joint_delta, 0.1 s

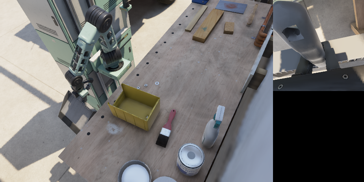R joints 30 19 -61 135 17 37 -7, 225 -449 843, -12 0 -99, 99 -12 -12, 22. Torso joints 534. Camera 996 -774 1824, -41 44 -80, 82 56 -11

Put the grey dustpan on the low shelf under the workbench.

R495496496500495499505479 T478
